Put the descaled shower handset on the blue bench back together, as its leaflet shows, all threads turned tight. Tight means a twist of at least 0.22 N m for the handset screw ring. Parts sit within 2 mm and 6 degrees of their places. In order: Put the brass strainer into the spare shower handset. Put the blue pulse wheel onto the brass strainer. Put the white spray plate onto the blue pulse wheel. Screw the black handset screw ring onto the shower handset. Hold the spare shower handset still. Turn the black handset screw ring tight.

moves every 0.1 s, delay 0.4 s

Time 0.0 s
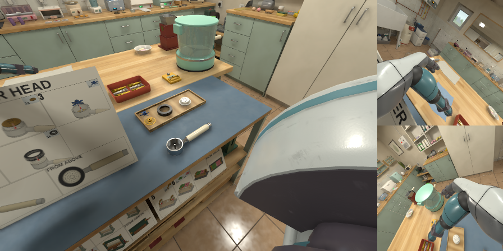C545 R523502389436552556573519566119t521486652i530630654m506630655e643477298 L381549346503543590600494499119t521514652i530370654m506370654e392603213 E443545

hold
R500497500 L500496500e513509510
R501490499e504498507 L501488500e534520526
R502481499e505494511 L502479500e550520537
R502475500e505489512 L502473501e555512541
R501471501e503484510 L501471501e554503541
R499474500e502484509 L499475500e549497536
R498477500e502485509 L498479500e548494533
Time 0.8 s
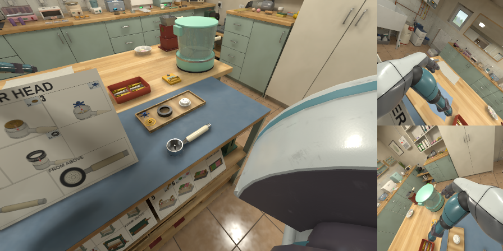C545 R523502389435552556573519566119t521486652i530630654m506630655e643478300 L381549346504543590600493499119t521514652i530370654m506370654e398609218 E443545

R498483501e501486510 L499484501e549493530
R499490502e501489510 Le550496527
Re501496507 Le537500519
hold
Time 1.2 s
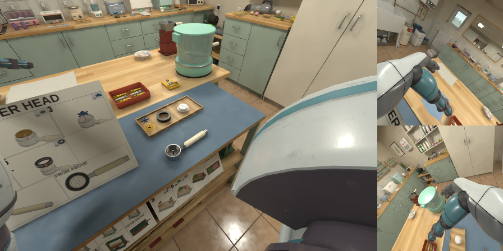C545 R520500391435552556573519566119t521486652i530630654m506630655e642482306 L378547348504543590600493499119t521514652i530370654m506370654e420620238 E443545

hold
hold
hold
hold
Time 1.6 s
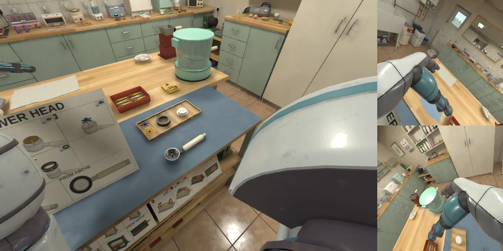C545 R519503392436552556573519566119t521486652i530630654m506630655e641484309 L377550348504543590600493499119t521514652i530370654m506370654e433624246 E443545

B499498500
L500500500 B498495500
B498492500
B497490500
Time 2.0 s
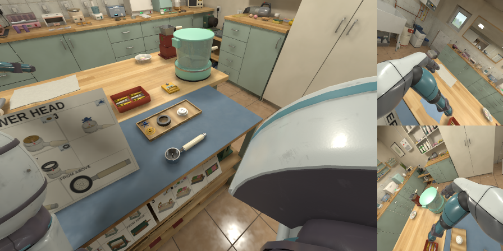C545 R519502392436552556573519566119t521486652i530630654m506630655e641484309 L378550349503543590600494499119t521514652i530370654m506370654e434624247 E443545

B496488500
B495486500
B494484500
B494482500
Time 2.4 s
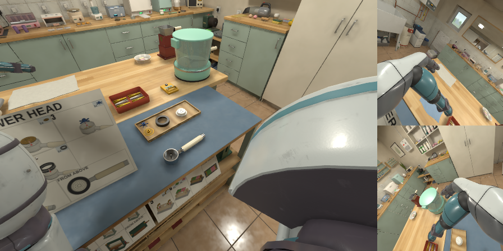C545 R519502392436552556573519566119t521486652i530630654m506630655e641484309 L378550348503543590600494499119t521514652i530370654m506370654e433624247 E443545

B493479500
B492477500
L500500501 B491475500
B491473500
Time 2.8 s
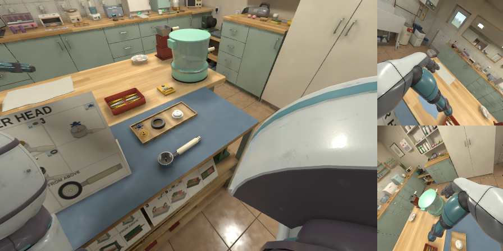C545 R519502392436552556573519566119t521486652i530630654m506630655e641484310 L378550349503543590600494499119t521514652i530370654m506370654e434624247 E443545

B490471500
B490470500
B489468500
R500500500 B489466500
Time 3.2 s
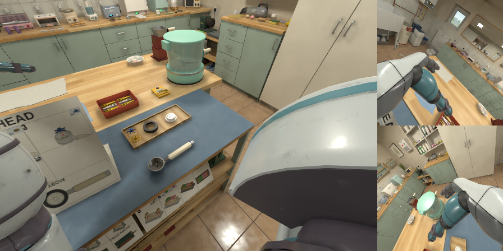C545 R519502392436552556573519566119t521486652i530630654m506630655e640484308 L377550349503543590600494499119t521514652i530370654m506370654e433624246 E443545

B488465500
B487463500
B487462500
B487461500
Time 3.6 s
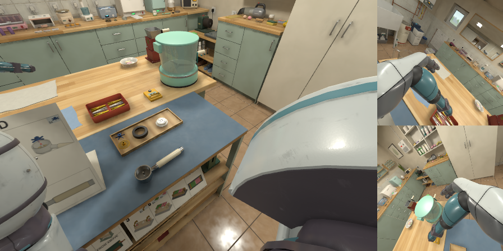C545 R519502392436552556573519566119t521486652i530630654m506630655e640484308 L377550349503543590600494499119t521514652i530370654m506370654e432623246 E443545

B486460500
B486459500
B486458500
B486458499
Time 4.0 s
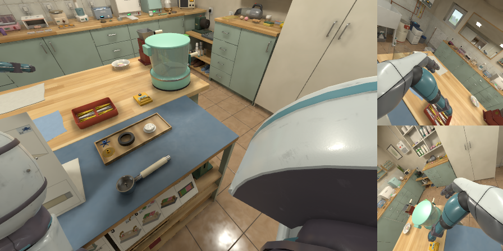C545 R519502392436552556573519566119t521486652i530630654m506630655e640484308 L377550349503543590600494499119t521514652i530370654m506370654e432624246 E443545

B485458500
B485457500
B485457500
B485456500
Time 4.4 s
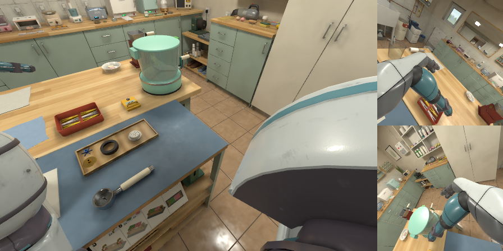C545 R519502392436552556573519566119t521486652i530630654m506630655e641484309 L377550349503543590600494499119t521514652i530370654m506370654e434624247 E443545

B485457500
B485457500
B486457500
B486457500
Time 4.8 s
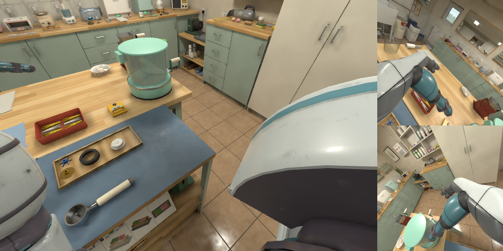C545 R519502392436552556573519566119t521486652i530630654m506630655e641484309 L377550349503543590600494499119t521514652i530370654m506370654e434624247 E443545

B486458500
B486459500
B486460500
B486461500
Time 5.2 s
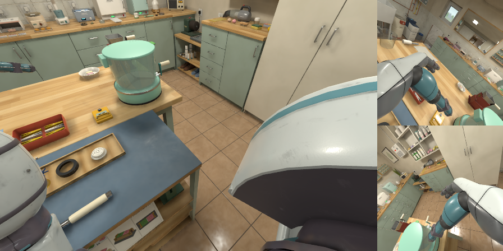C545 R519502392436552556573519566119t521486652i530630654m506630655e639484308 L377550349503543590600494499119t521514652i530370654m506370654e432624245 E443545

B487462500
B487463500
B488464500
B488466500
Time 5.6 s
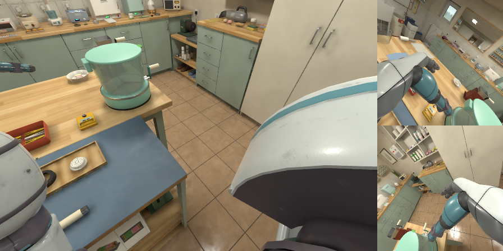C545 R519502392436552556573519566119t521486652i530630654m506630655e639484308 L377550349503543590600494499119t521514652i530370654m506370654e432623245 E443545

B489467500
B489469499
B490471500
B491473500
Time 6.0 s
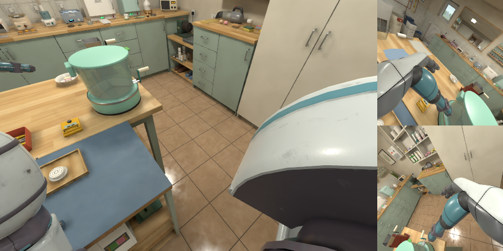C545 R519502392435552556573519566119t521486652i530630654m506630655e640484308 L377550349503543590600494499119t521514652i530370654m506370654e432624246 E443545

B492475500
B492476500
B493478500
B493481500
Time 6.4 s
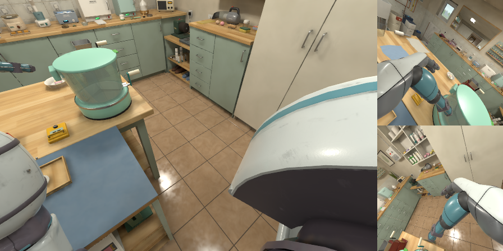C545 R519502392435552556573519566119t521486652i530630654m506630655e640484308 L377550349503543590600494499119t521514652i530370654m506370654e432624246 E443545

B494483500
B495485500
B496488500
B497490500
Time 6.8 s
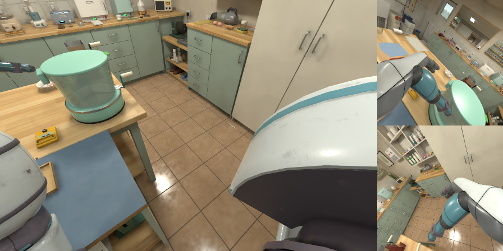C545 R519502392435552556573519566119t521486652i530630654m506630655e641484309 L377550348503543590600494499119t521514652i530370654m506370654e433624247 E443545

B497492500
B498495500
B499498500
hold
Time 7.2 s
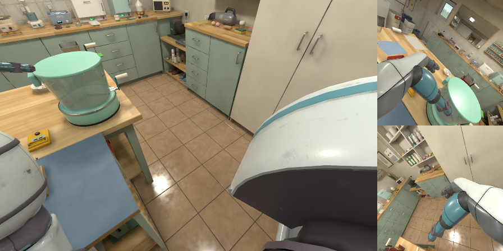C545 R519502392435552556573519566119t521486652i530630654m506630655e641484309 L377550348503543590600494499119t521514652i530370654m506370654e433623246 E443545

hold
hold
hold
hold
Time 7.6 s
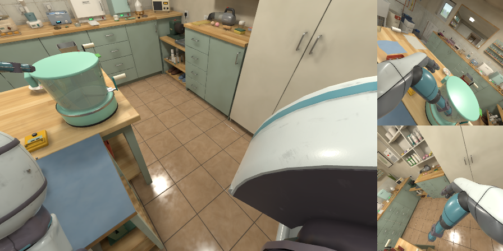C545 R519502392435552556573519566119t521486652i530630654m506630655e641484309 L377550349503543590600494499119t521514652i530370654m506370654e433624247 E443545

E506500
E525500
E555499
E589499
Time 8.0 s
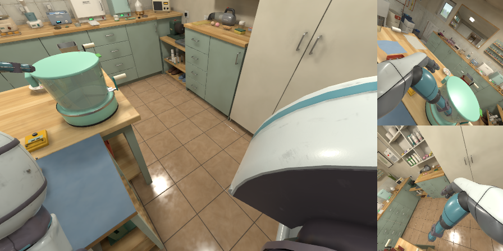C545 R519502392435552556573519566119t521486652i530630654m506630655e641484309 L377550348503543590600494499119t521514652i530370654m506370654e433623247 E443545

E620499
E644499
E659498
E664498
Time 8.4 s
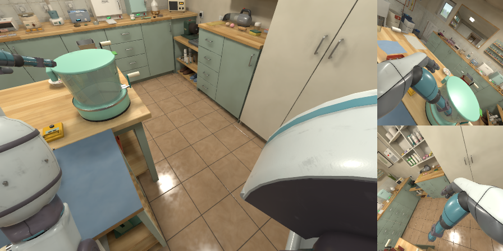C545 R546502386446552566583519553119t521486652i530630654m506630655e652484284 L399550368519543589598494483119t521514652i530370654m506370654e437624258 E453545

E659498
E643498
E619499
E587499
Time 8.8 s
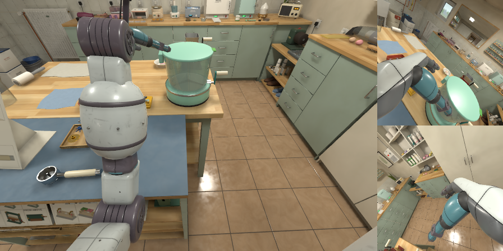C545 R618502342487552584598519504119t521486652i530630654m506630655e658484200 L481550400561543567576494435119t521514652i530370654m506370654e459624287 E483545

hold
hold
hold
hold
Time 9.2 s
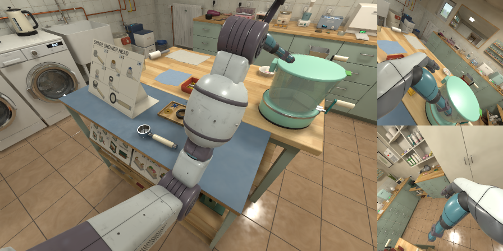C544 R660502252539552576581519445119t521486652i530630654m506630655e609484114 L584550380589543519523494403119t521514652i530370654m506370654e498624301 E519544

hold
hold
hold
hold
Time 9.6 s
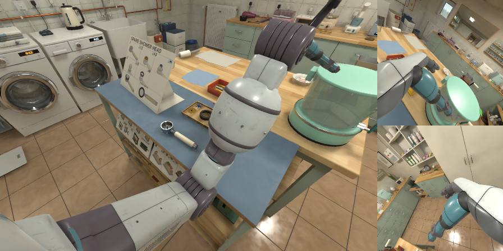C544 R661502239545552573577519439119t521486652i530630654m506630655e599484106 L596550372590543511515494401119t521514652i530370654m506370654e504624301 E524544

Li498500500m500510500
Li496500500m500537493
Li493500499m501564468
Li494500499m502561450
Lm503536449
hold
Lm501502488
Lm500500496
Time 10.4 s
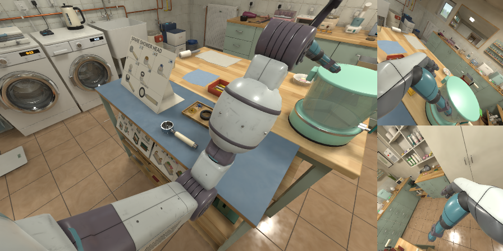C544 R661502239545552573577519439119t521486652i530630654m506630655e599484105 L596550372590543511515494401096t521514652i524371653m506424635e504624301 E524544

hold
hold
hold
hold
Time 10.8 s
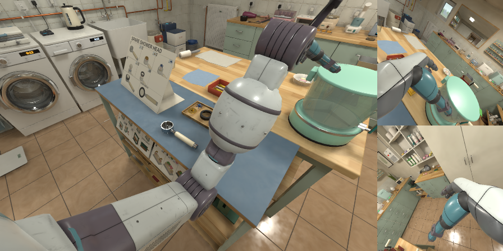C544 R661502239545552573577519439119t521486652i530630654m506630655e599484106 L596550372590543511515494401086t521514652i522371653m508445594e504624301 E524544

hold
L495507505501501503500t500498501i499510502e484501513
L490516510502502507500t500494501i499513502e465500528
L482526518504504511500t500491501i500514501e445498542
L478532522504505514500t500489501i500512500e444498538
L473537525505506516500t500489501i500511500e450499528
L471537525505507517500i500510497e456500520
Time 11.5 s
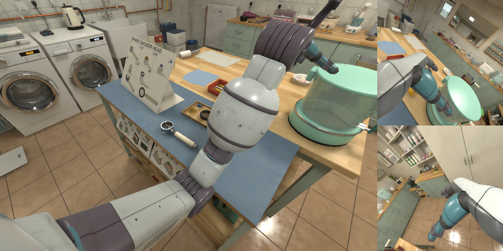C544 R661503239545552573577519439119t521486652i530630654m506630655e599484106 L594553374588546511514496401080t522512652i521379654m508445593e498624306 E524544

L468537524505507518500t500496498i501510491e456499518
L465536524504507517500t500494499i502510486
L463535524503507517500t500491499i503509484
L461533524503508517500t500491499i502509490
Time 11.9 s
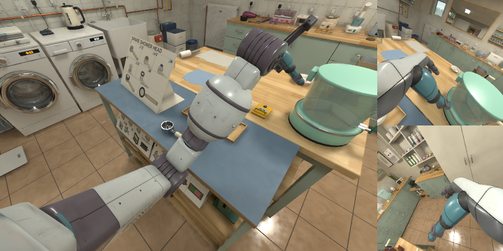C544 R661502239545552573577519439119t521486652i530630654m506630655e599484105 L585566381579561509508504400060t522499654i521393654m508445593e482623316 E524544

L460531523503508516500t500490492i501509495
L458529522503507516500t502489485i501510499
L457528520502507515500t502489482i501505500e458492510
L455526519502507515500t502490487i501505500
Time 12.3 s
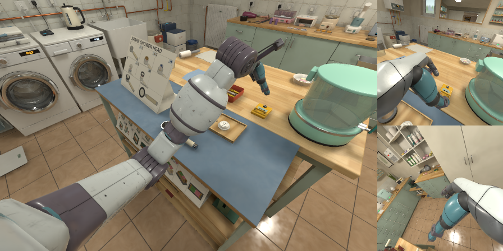C544 R661502239545552573577519439119t521486652i530630654m506630655e599484105 L568583392560580505495511401043t522490653i525408636m508445593e461623324 E524544

L453524519502508515500t500490494i500504500
L452522519501508515500t500491499i500504500
L451520518501507514500t500493500
L451519516501507514500t500497500
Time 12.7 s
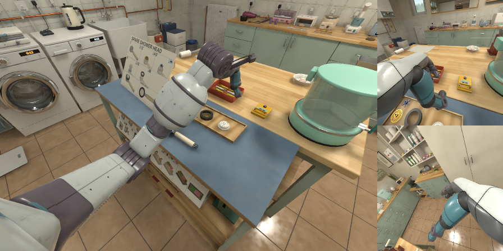C544 R661502239545552573577519439119t521486652i530630654m506630655e599484105 L550595401542591504482512402024t524476635i526417635m508445593e443620328 E524544

L450516515500508514500t500498500
L449514514500508513500t500498500
L450512513500507512500t500500499i500501499e463484502
L454511511499507511500t501496498i501505498m500500498
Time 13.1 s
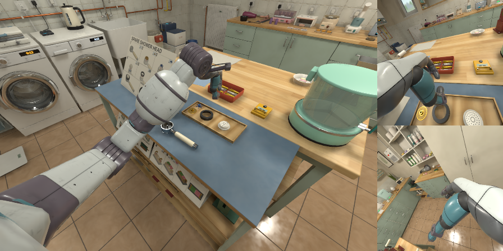C544 R661502239545552573577519439119t521486652i530630654m506630655e599484105 L529604408523597502469509405013t524466634i526420635m508445593e428616329 E524544

L464507509499505509500t500498500i500500501m500501500
L474505506499504506500t500498500i500502500m500500499
L487503503500502504500t500500501i500497501m500500501
Li500498500
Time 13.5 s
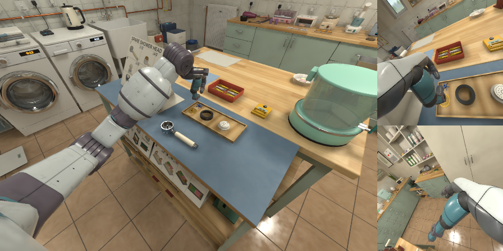C544 R661502239545552573577519439119t521486652i530630654m506630655e599484105 L509609413506600501458503409011t524465633i526422635m508445592e413610330 E524544

hold
hold
hold
R500501501
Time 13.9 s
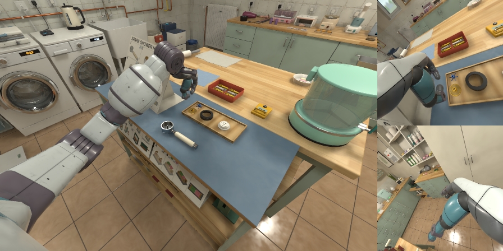C544 R661502239545552573577519439119t521486652i530630654m506630655e599484105 L501611415500600500455500411009t524463633i526422635m508446592e409608330 E524544

R499503504502499502500
R498507508503498504500e505503501 L500500500
R496511512505497506500e507504503
R494515517507497508500e510505504
R491518522509496511500e513507504
R489521526511495514500e516509506
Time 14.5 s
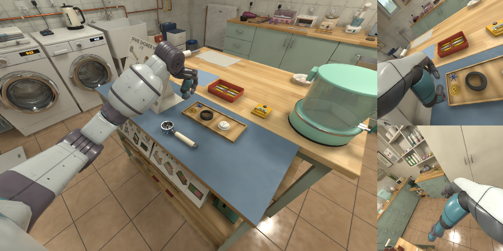C544 R661503240544552573577520439119t521486652i530630654m506630655e600485106 L501611415500600500455500411010t524463633i526420635m508446593e409608330 E524544

R486524529513495516500e519512507
R483526532514495519500e521514508
R479526535515494522500e523515510
R476525538517495525500e525517511
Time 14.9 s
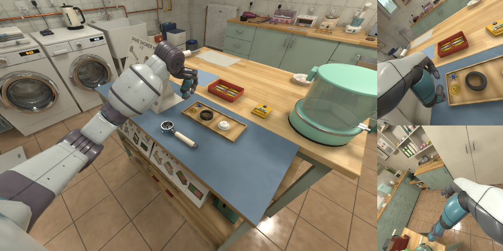C544 R657509248534548581576537446119t521486652i530630654m506630655e605487108 L501610414500600500455500411010t524463633i526420635m508446593e409608330 E524544

R472525539518496528500e526519512
R468524540518496531500e527521514
R465521540518497534500e528523516
R463518540518498537500e529525518
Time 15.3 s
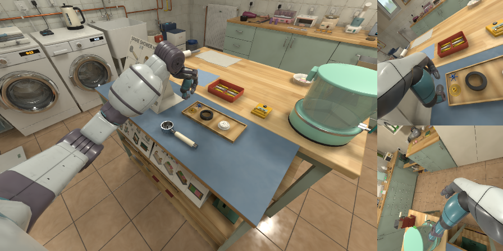C544 R650518260518539590567562459119t521486652i530630654m506630654e612491111 L501610414500600500455500411010t524463633i526420635m508446593e409608330 E524544

R461515539517499541500e530528520
R461512539516500544500e530528522
R462509537514501546500
R464506536512502548500
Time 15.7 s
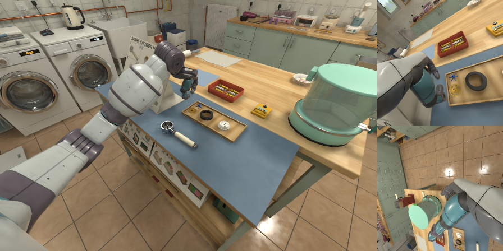C544 R637527277502519598535592482119t521486652i530630654m506630654e623499117 L501610415500600500455500411010t524463633i526420635m508446593e409608330 E524544

R466503534511503550500
R469502533509504552500
R473503532506504554500
R477504532503505555500
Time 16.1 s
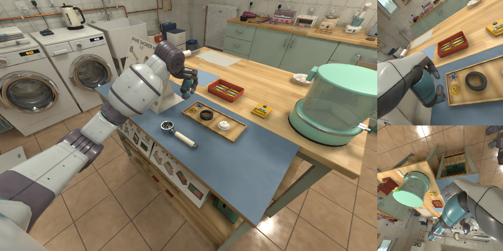C544 R621531292499496600476597504119t521486652i530630654m506630654e635510126 L501610415500600500455500411010t524463633i526420635m508446593e409608330 E524544

R481505532501505556500
R484509531499505556500
R486513531497506555500
R488517530494506555500
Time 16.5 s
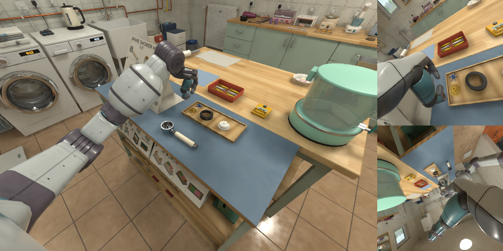C544 R609531305513488598418555517119t521486652i530630654m506630654e646523138 L501610415500600500455500411010t524463633i526420635m508446593e409608330 E524544

R488522530493506554500
R488527529491507552500e510539540
R487533527489507551500e507537539
R486537524488508549500e504533539
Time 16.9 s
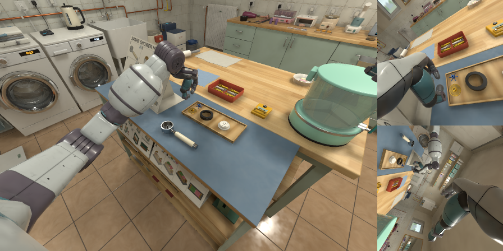C544 R603536317525505597405482525119t521486652i530630654m506630654e654539152 L501610415500600500455500411010t524463633i526420635m508446593e409608330 E524544

R484542521486508546500
R482545519485508543500
R479547516484509541500e498534535
R476549512483509538500e496530534
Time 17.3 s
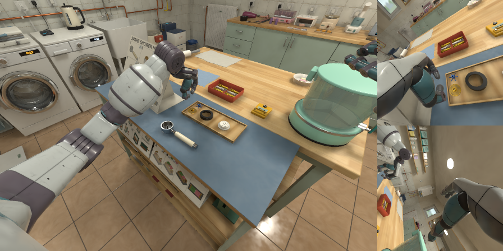C544 R598550330516539591451423542119t521486652i530630654m506630654e658558172 L501610414500600500455500411010t524463633i526420635m508446593e409608330 E524544

R474547509483509534500e495527533
R472547505483509531500e494527531
R471544502483508527500e492525530
R471542499483508524500e492523527
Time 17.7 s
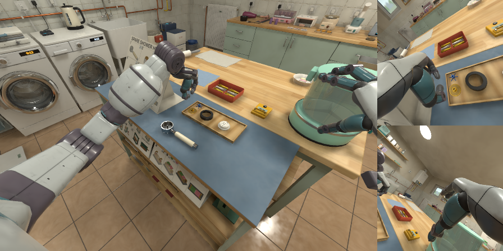C544 R589569337494561579507422562119t521486652i530630654m506630654e657571186 L501610414500600500455500411010t524463633i526420635m508446593e409608330 E524544

R472538497483507521500e492520525
R473535495484507518500e492518524
R474531494485506515500e492517522
R476527493487505513500e493513519
